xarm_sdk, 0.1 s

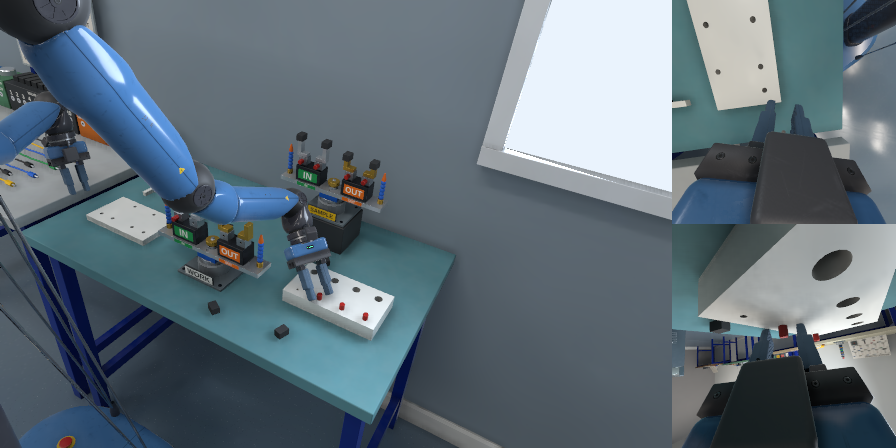R 452 -439 55, -35 -61 -70, 87 -50 0, 35. L 400 304 103, -10 -32 -94, -96 29 0, 25. Base. Camera -278 -787 779, 76 34 -55, 46 -88 10
right.set_servo_cartesian([452.1, -438.5, 55.3, 180.0, 45.2, 60.0])
right.set_gripper_position(320)
left.set_servo_cartesian([399.5, 304.2, 103.2, 179.9, -19.9, -107.1])
left.set_gripper_position(230)
base.move(0.0, 0.0, 0.0)

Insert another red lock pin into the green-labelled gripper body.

right.set_servo_cartesian([452.4, -438.6, 55.3, 180.0, 45.1, 60.0])
right.set_gripper_position(4)
left.set_servo_cartesian([399.8, 304.3, 103.1, 179.9, -19.9, -107.1])
base.move(0.0, 0.1, 0.0)
